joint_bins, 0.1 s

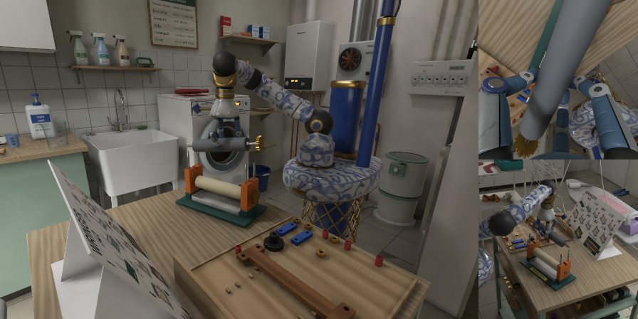R joints 70 60 101 101 -59 94 -157, 475 -101 234, 1 0 -100, -98 -21 -1, 32, tips 0 -38 146, 13 13 149, -7 15 146. Torso joints 569. Base. Camera 1005 517 444, -66 -69 -30, -72 69 1

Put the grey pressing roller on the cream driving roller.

131 130 127 132 126 126 126 31 128 121 131 126 129 128 128 128 128 128 128 128 128
